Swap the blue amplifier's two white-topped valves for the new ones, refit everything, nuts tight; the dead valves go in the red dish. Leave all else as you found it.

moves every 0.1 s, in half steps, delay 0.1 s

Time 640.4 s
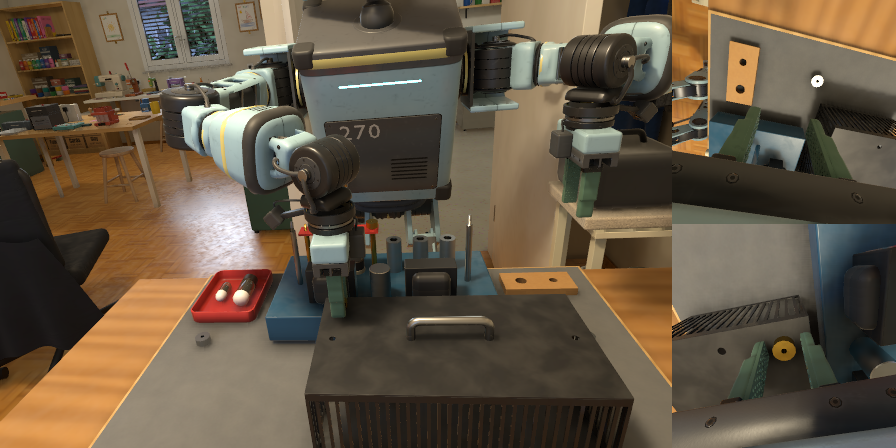C524 R497597380500600499507501600036e439531431 L592576404500600500488500401050e655528447

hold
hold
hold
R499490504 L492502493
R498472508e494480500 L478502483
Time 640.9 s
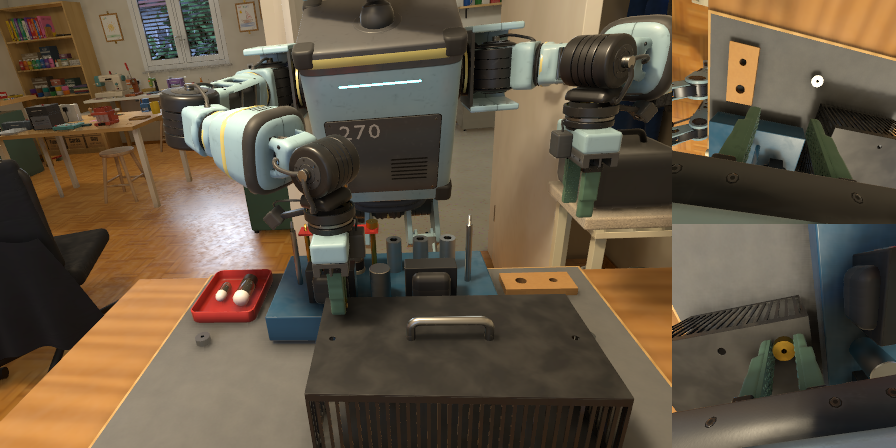C524 R497597380500600499507501600022e439531431 L592576404500600500488500401050e655528447

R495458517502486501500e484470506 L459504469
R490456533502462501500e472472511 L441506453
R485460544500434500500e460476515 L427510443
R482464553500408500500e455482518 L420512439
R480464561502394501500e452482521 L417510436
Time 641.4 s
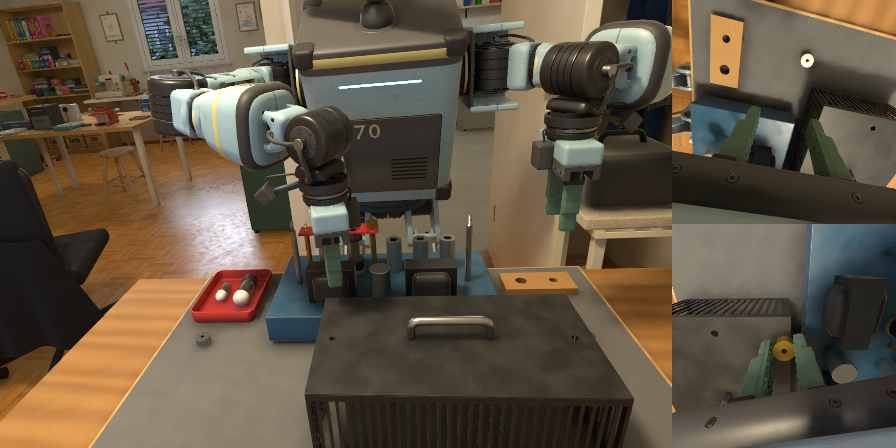C524 R495588387500600500480500598022e433525433 L580578394500600500488500401050e644529435

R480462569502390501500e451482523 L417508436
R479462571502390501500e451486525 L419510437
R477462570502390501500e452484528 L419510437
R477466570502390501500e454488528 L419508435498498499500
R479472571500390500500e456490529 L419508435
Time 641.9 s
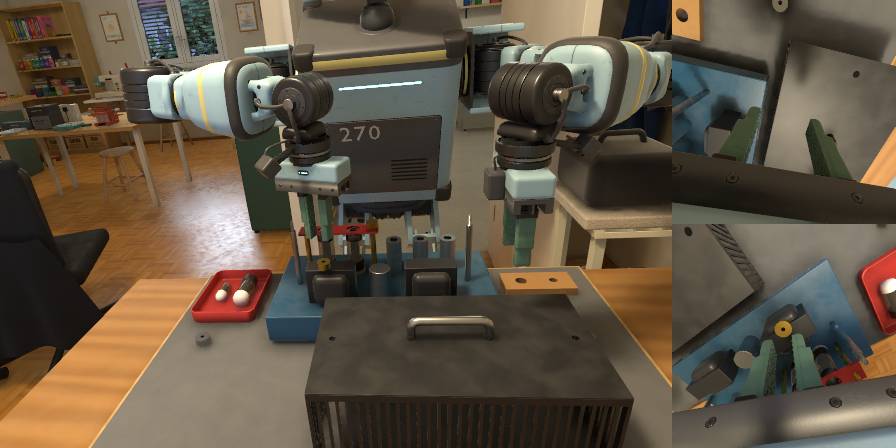C524 R490578405500600500407500536012e421521439 L557580378500600501488501401050e621530420

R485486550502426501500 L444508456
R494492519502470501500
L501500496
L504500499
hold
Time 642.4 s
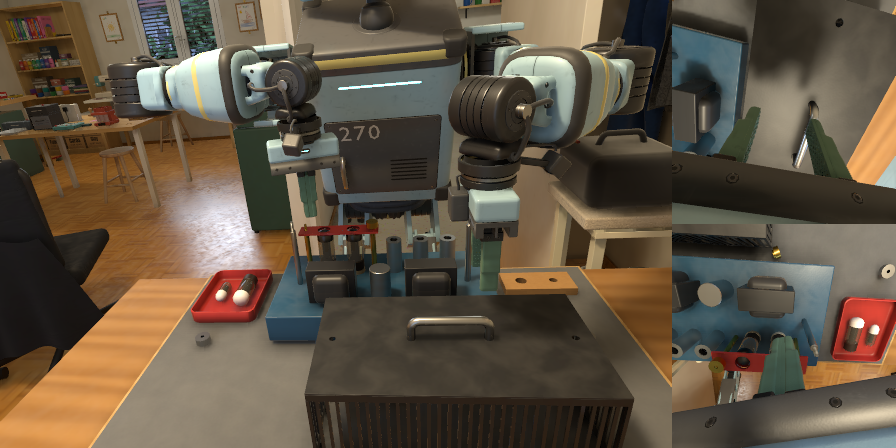C524 R487574415500600500402500482000e415519443 L545582369500600500489500401050e606530416

R498502499
R497500495500510500540
R495500488500526500540
R488500476501548498540
R482502463501570498537
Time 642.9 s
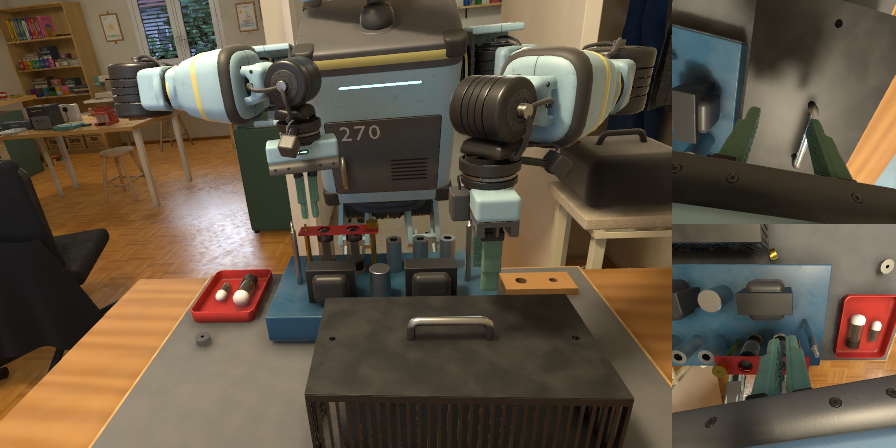C524 R486574414500600500400500491013e415520443 L545582369500600500489500401050e606530416

R478502456500588500500e499492502
R476502453499596502500
R477500450499600502500
R475504449500600500500
R475502451498598499500e502496499
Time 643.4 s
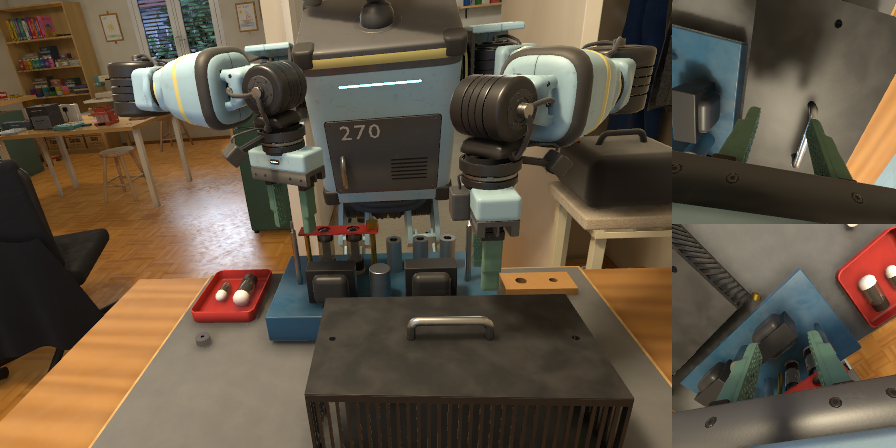C524 R480574402500600500423500564050e415519443 L545582369500600500489500401050e606530416

R478502456498592499500e505494497
R482500463500576500500e507492496
R487500473500554500500
R492500485500532500500
R497500495500514500500
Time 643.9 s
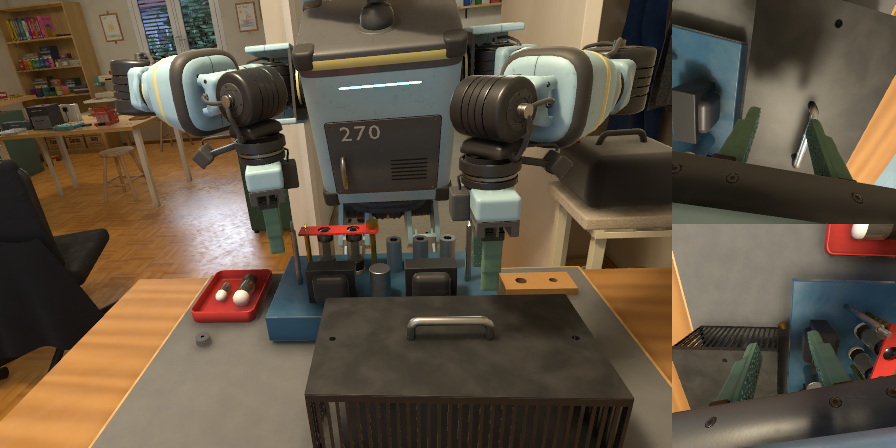C524 R475575391500600500488500599050e417518442 L545582369500600500489500401050e606530416

hold
R500500500
hold
R502504499500490500490 L493502494
R509510498501474498500 L481502486
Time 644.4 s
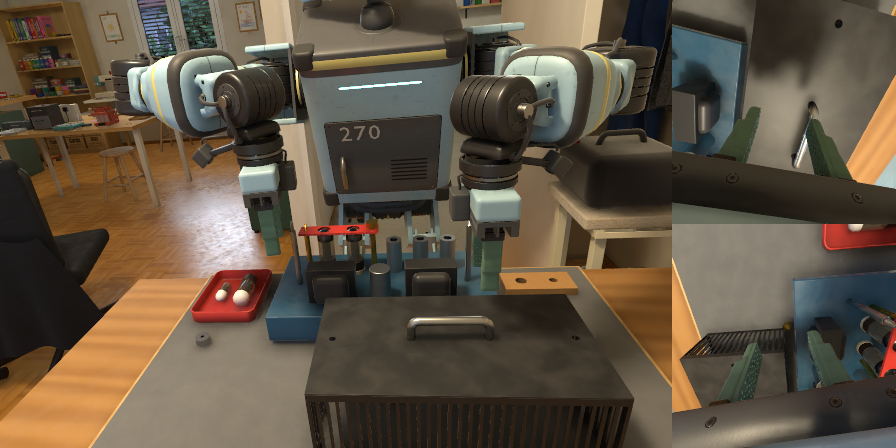C524 R475575391500600500494500600050e417518442 L545582368500600500489500401050e606530416

R518516497502450494500 L466504475
R524522497502426492500 L452506463
R528528498505410491500e516522488 L452506463
R532532499507402490500e526522483 L462504472
R532532499509400490500e536524477 L478502483
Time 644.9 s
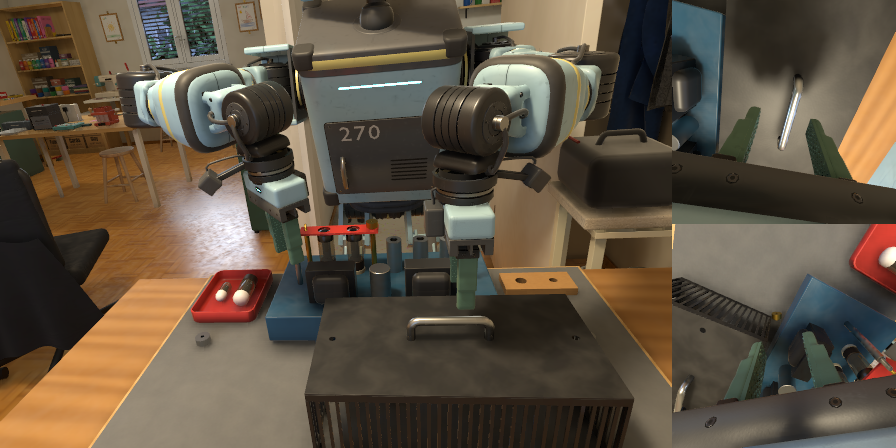C524 R480580390505600505438499578040e419523440 L535583361500600500489501401050e592530414

R532532499510396493500e545526474
R528530498509400496500e549522475 L499500498
R526528497509406496500e550518477
R521526498509422498500
R515518500506444500500
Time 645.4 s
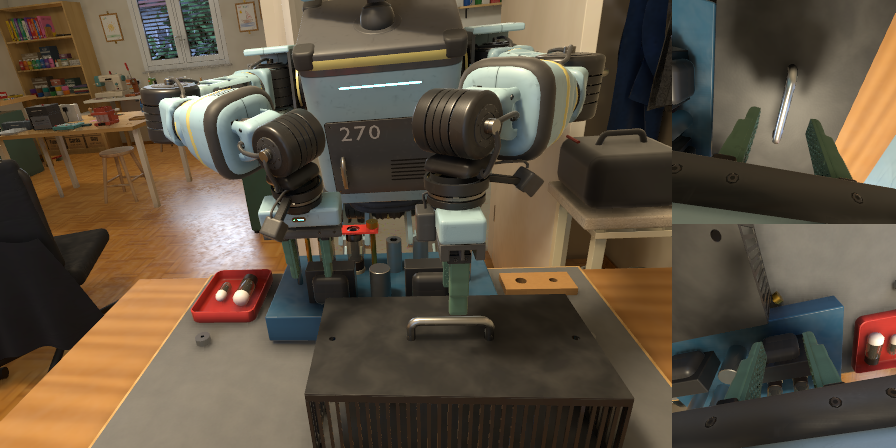C524 R488588389500598518400500500040e431529433 L533583359500600500489500401050e587530414

R508510500504466501500
R502504499500484500500
R500502500500496500500
hold
hold
L500514500500500500486
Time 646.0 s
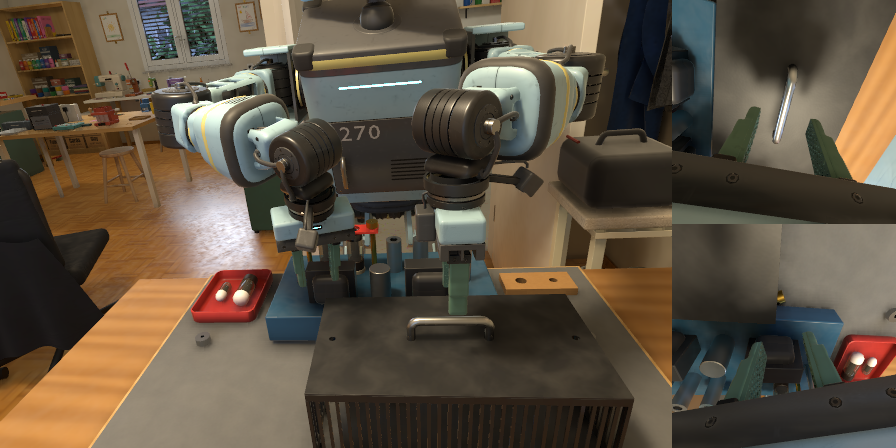C524 R489590389496598520402500478040e436531431 L533583359500600500489500401050e587530414

L502530501
L501544502
L502550501500498500500
L500546500
L500532500
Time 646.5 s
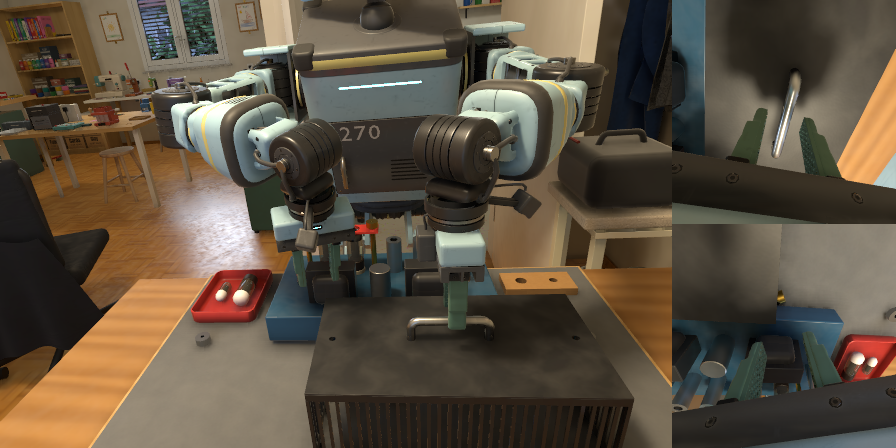C524 R489590389496598520402500479040e436531431 L533592360500600500490500401036e588535414

L500516500
hold
L500500500
hold
L500500500498498499464
hold
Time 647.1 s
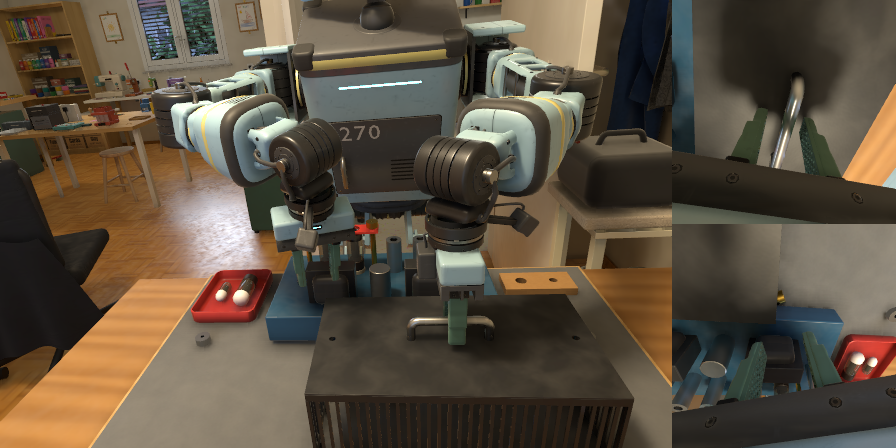C524 R489590389496598520402500479040e436531431 L533596360500600500490500400036e587537414

L500500500500500500500
hold
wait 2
L500498500
L504488499
L513478500
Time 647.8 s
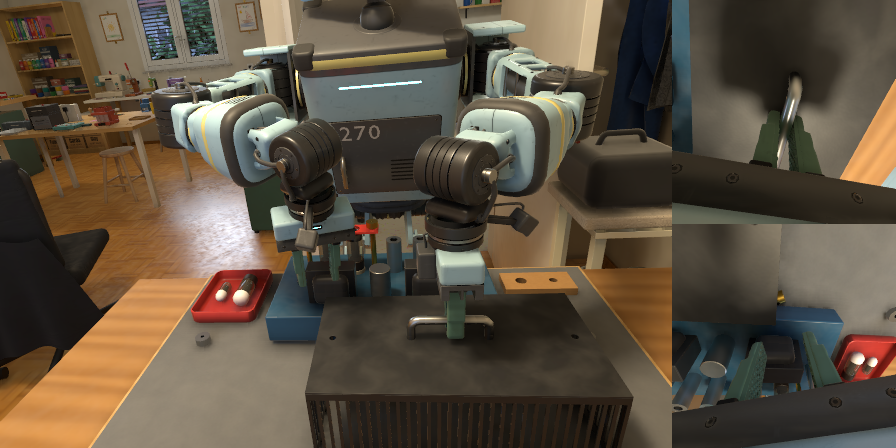C524 R489590389496598520402500479040e436531431 L533596360500600500490500400012e588537414

R500498500 L530478496e527482500
L547486497
L556492495
L556494495
L554496495
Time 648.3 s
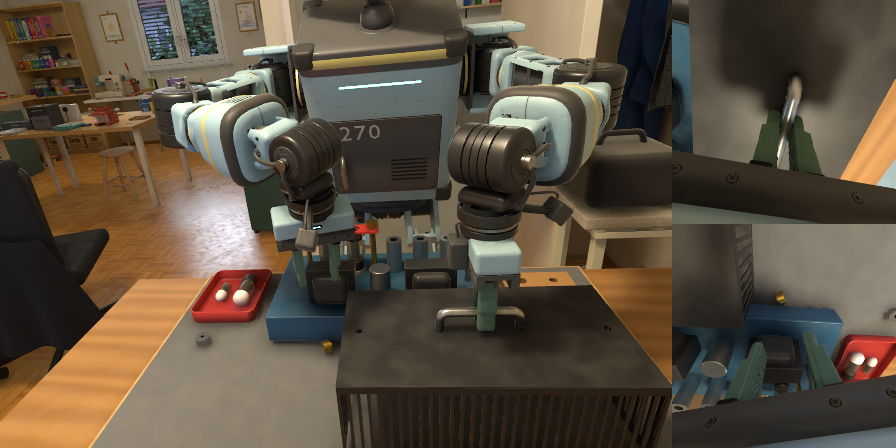C524 R489590389496598520402500479040e436531432 L544593359500600500490500400012e596535414

L552498494
L543504496
L530510496
L515514498
L504510501
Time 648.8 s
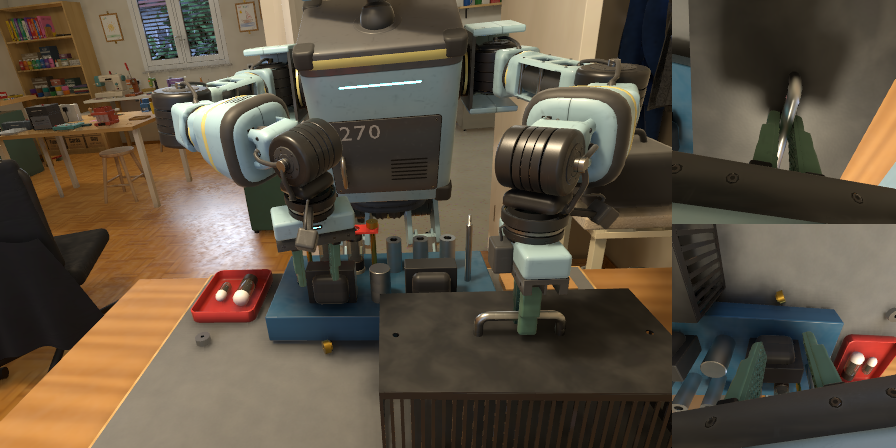C524 R489590389496598520402500479040e436531432 L555595357500600500490500400012e605536416

L499504502
hold
hold
R501520498500500500485
R502542494
R502564492500498500500
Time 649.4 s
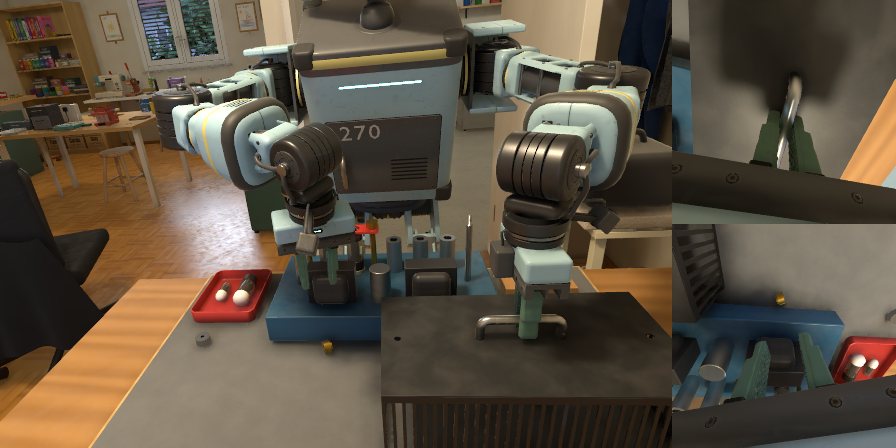C524 R489593389496598520402500479026e436531431 L555596357500600500490500400012e605537416

R503578490e518536497
R502588492e520540497
R502586494e519542499
R499580502498498499500
R496566507
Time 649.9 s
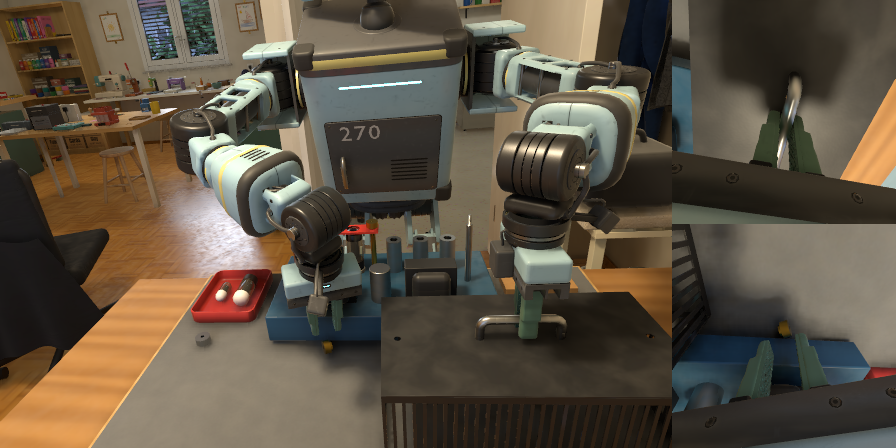C524 R490614387496598521403500478025e441542431 L555596357500600500490500400012e605537416

R497548510
R498530508
R498520506
R499518504
R499512502
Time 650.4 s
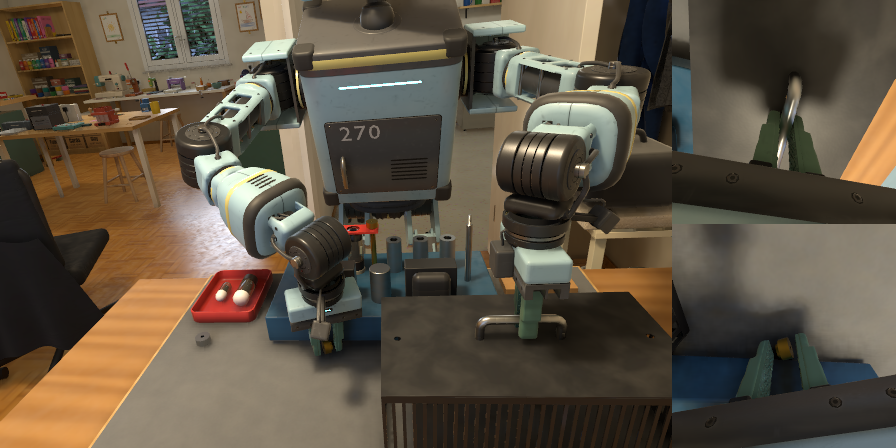C524 R489625389496598520403500477025e441548432 L555596357500600500490500400012e605537416

hold
hold
R500498500
hold
hold
R500500500500500500475
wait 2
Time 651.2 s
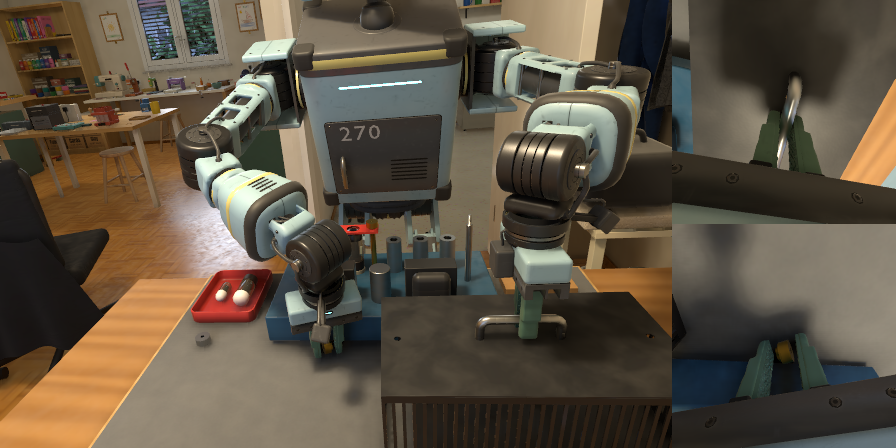C524 R489626389496598520403500477025e441549432 L555596357500600500490500400012e605537416

hold
hold
hold
R499490498
R494476492
R478470481496500499500
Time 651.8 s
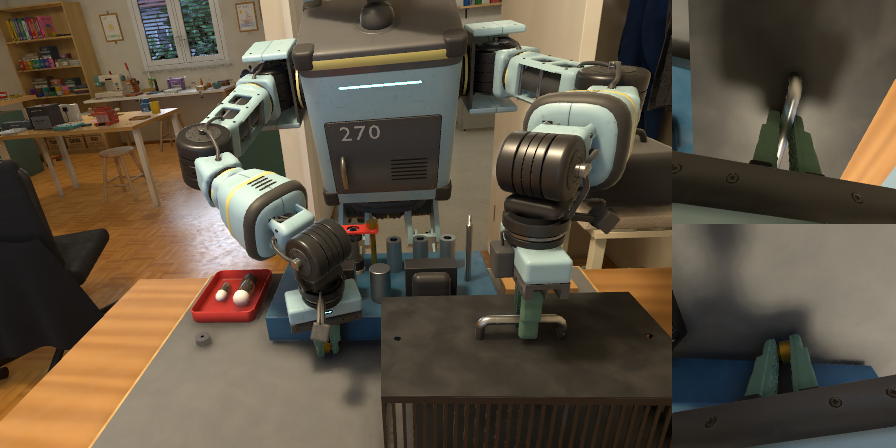C524 R489624389496598520403500477014e441549432 L555596357500600500490500400012e605537416

R454478472490500497500
R435488466487500496500e453482511
R430496463485500495500
R430500463482500497500
R429502465482500497500
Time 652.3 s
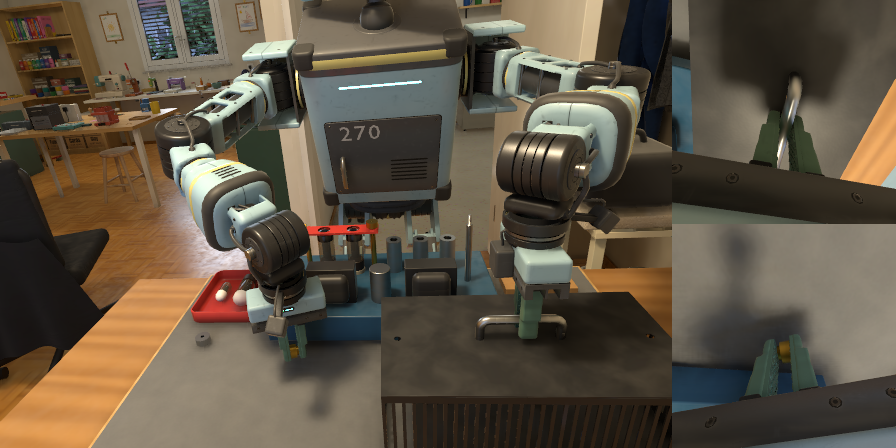C524 R475620380498600509403501477014e433545434 L555596357500600499490500400012e605537416

R439508472486500498500
R458522481490500497500
R478528489
R491522495
R498512499
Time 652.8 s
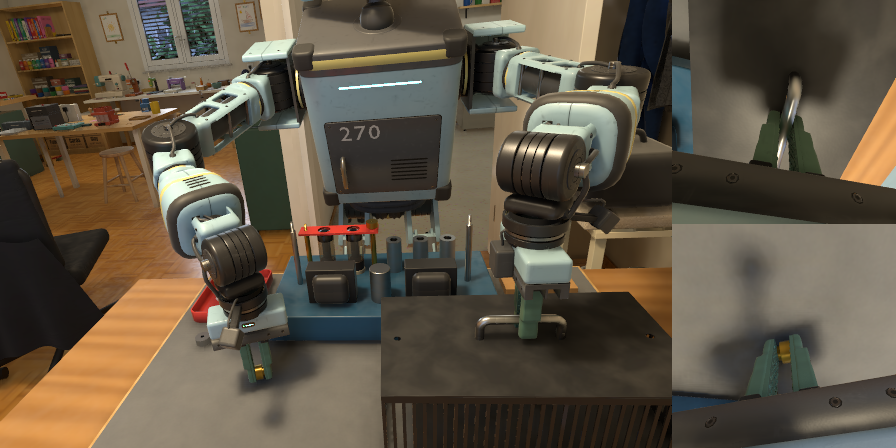C524 R463625375501600500403501477014e425547438 L555596357500600499490500400012e605537416

R500506500
hold
hold
R500500500
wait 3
R500500500500500500536
hold
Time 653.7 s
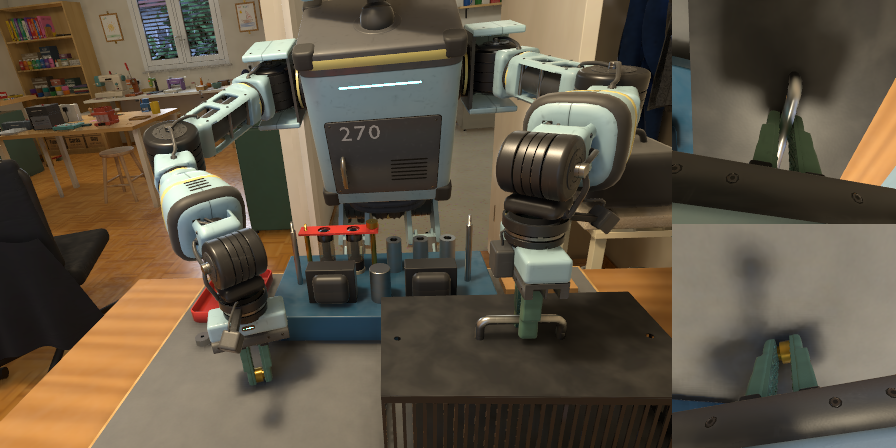C524 R463625375500600500403500477014e425548438 L555596357500600500490500400012e605537416

hold
hold
hold
hold
R501498502
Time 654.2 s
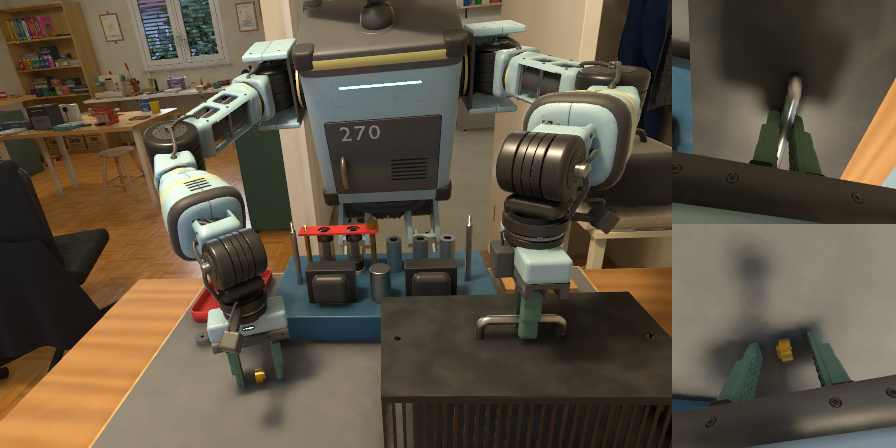C524 R463625375500600500403500477050e425548438 L555596357500600500490500400012e605537416

R503492505
R504486507
R510486509
R516490509
R521494506
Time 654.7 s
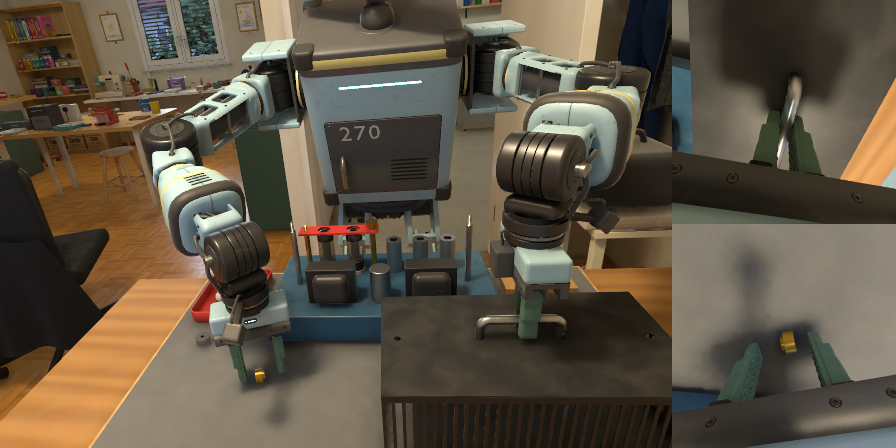C524 R465623376500600500403500477050e424546439 L555596357500600500490500400012e605537416

R524496505
R524498505
R524498505
R523500507
R515494505
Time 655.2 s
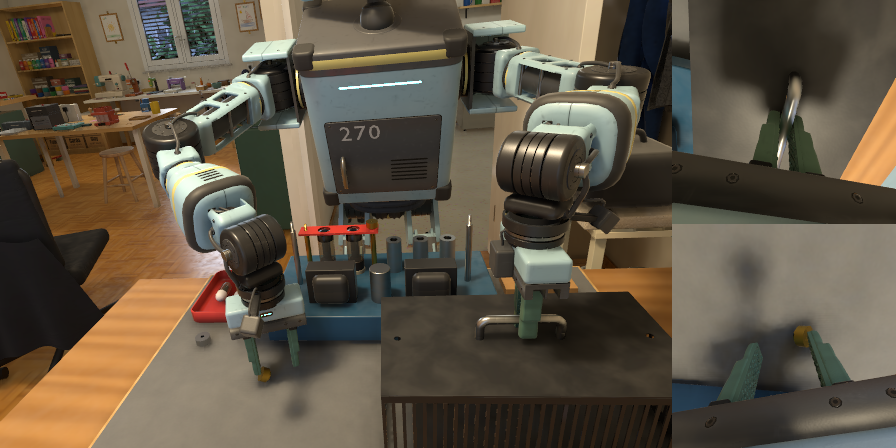C524 R470622378500600500403500477050e426546437 L555596357500600500490500400012e605537416

R498480499
R481470494
R471472493
R473482494
R485492495
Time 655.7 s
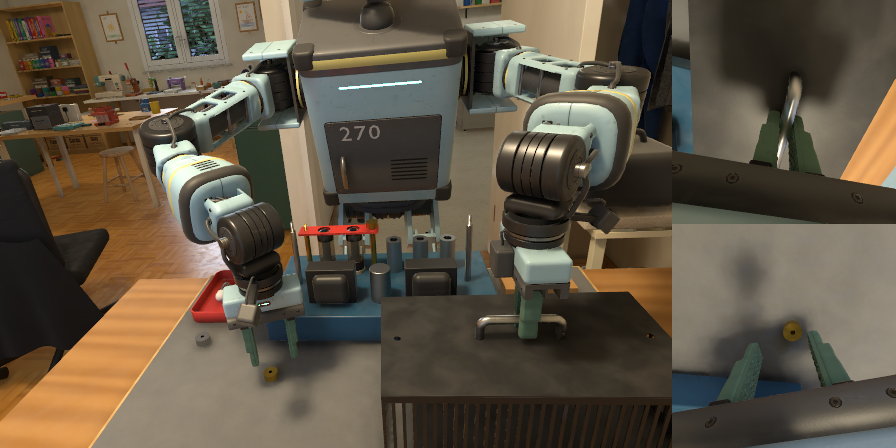C524 R469617377500600500403500477050e424544438 L555596357500600500490500400012e605537416

hold
hold
R501522498500500500486
R501542498e511514497
R500550500
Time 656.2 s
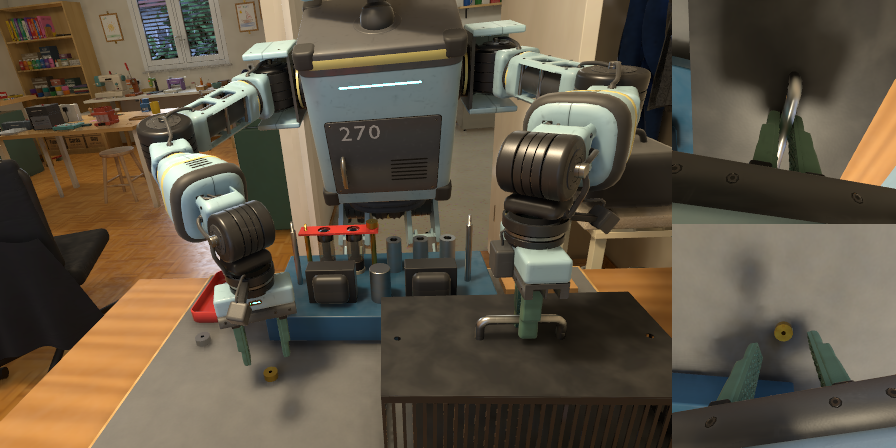C524 R467617377500600500403500477047e424544438 L555596357500600500490500400012e605537416

R501540498
R500526500
hold
hold
hold
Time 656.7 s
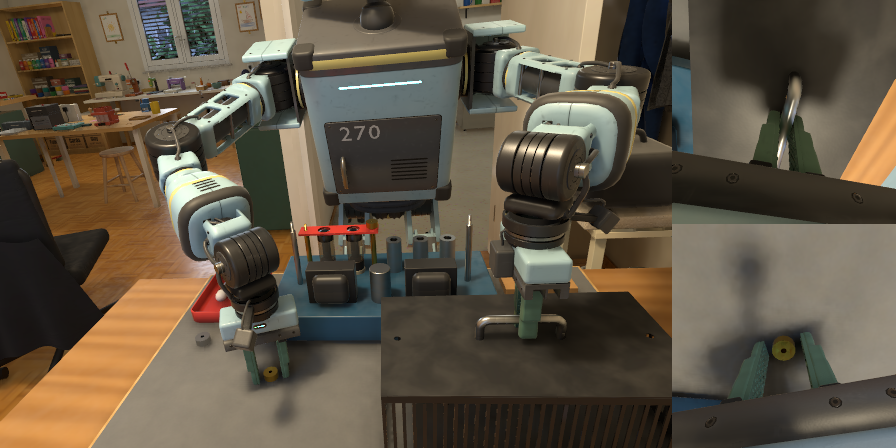C524 R467626376500600500403500477036e426548438 L555596357500600500490500400012e605537416

R500500500499500502464
hold
R500500500500500500500
hold
R500490500
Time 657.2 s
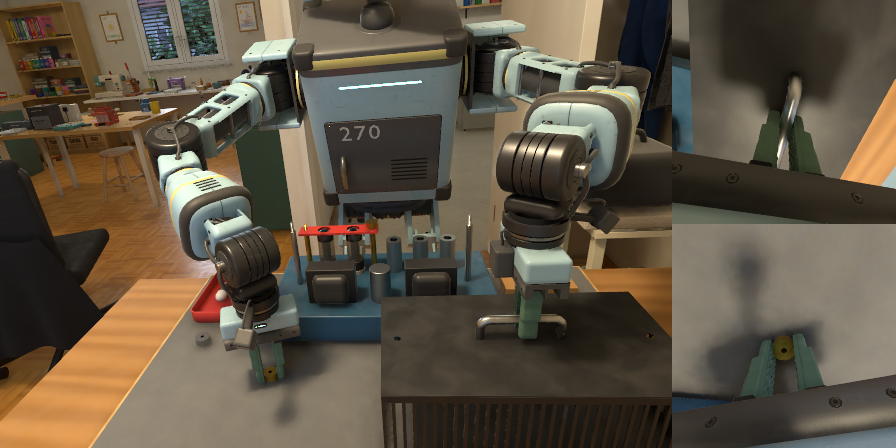C524 R467626376500600500403500477020e426548438 L555596357500600500490500400012e605537416

R501470504
R504446514500496500500
R509426528500486500500
R511414541500476500500
R512410551500472500500e462448516
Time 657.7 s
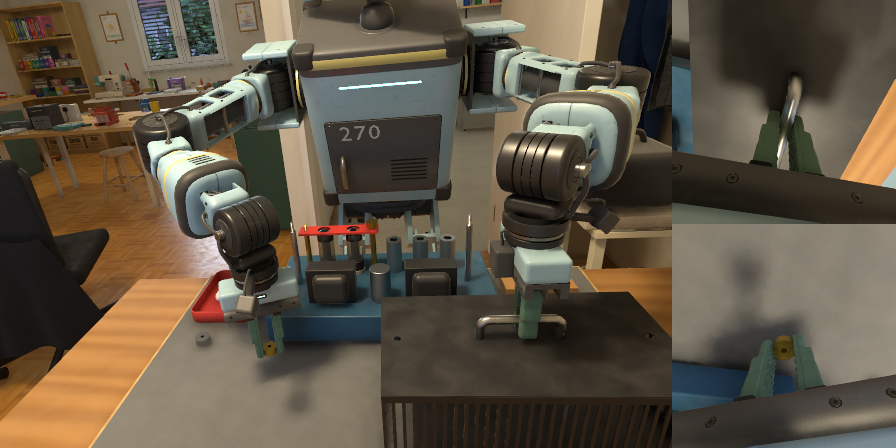C524 R468613380500600499404500470020e422543439 L555596357500600500490500400012e605537416

R513410556502470501500e466448517
R515410556502470499500e470452518
R516412559502470499500e472456519
R515412563502472501500e476458518
R516418567502472501500e478462519
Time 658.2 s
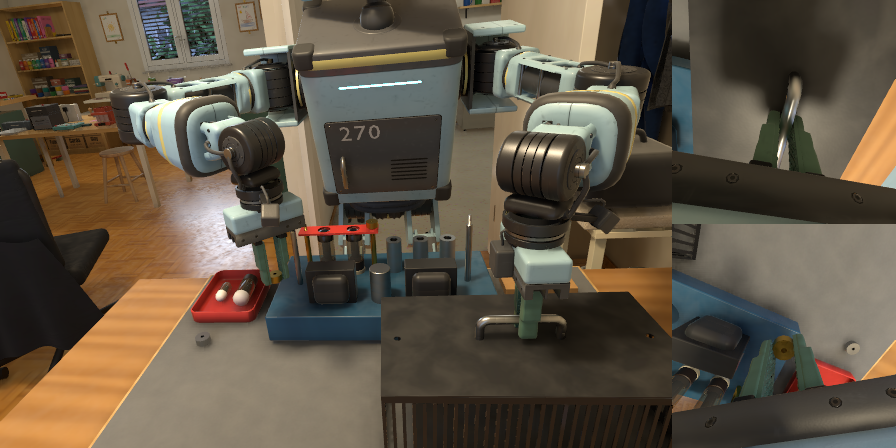C524 R472589396500600499416500446020e413530444 L555596357500600500490500400012e605537416

R518424572502472501500e480464519
R521438583502470501500e482470518
R525456593501468498500e482474520
R523478599502468499500
R524492597502468501500
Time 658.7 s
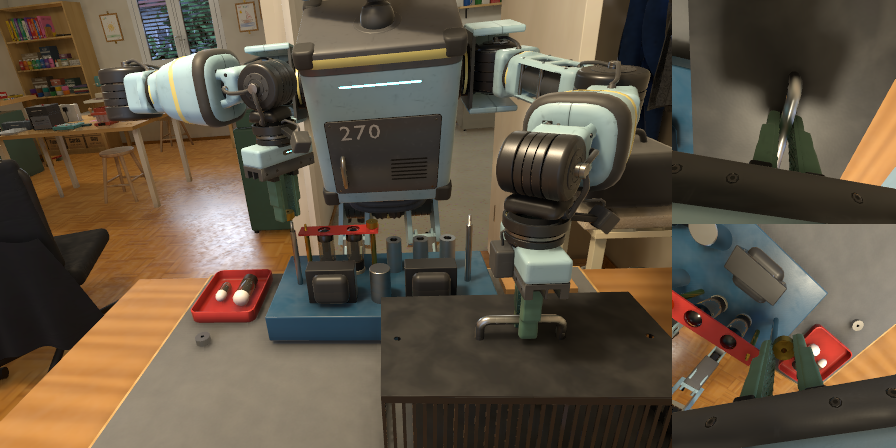C524 R477573418500600499434499425020e407521449 L555596357500600500490500400012e605537416

R520508581502474501500
R514516552
R507516527
R503508511
hold
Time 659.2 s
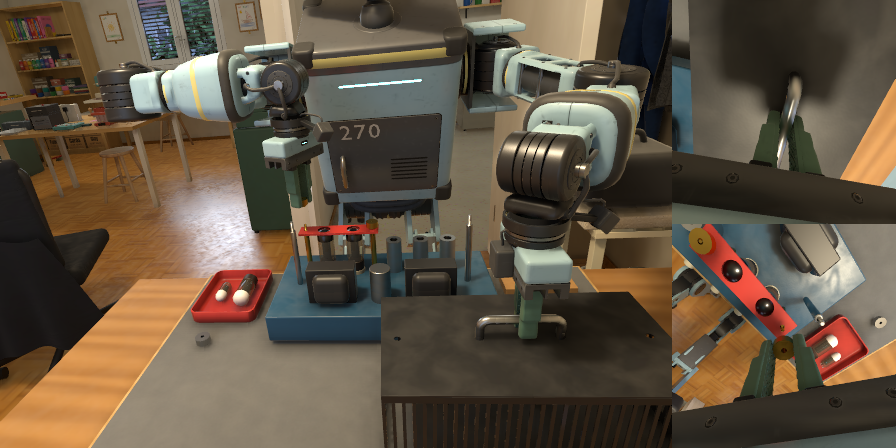C524 R481575433500600500446500416020e406522451 L555596357500600500490500400012e605537416

hold
R500516500
R500532500
R500540500
R500536500
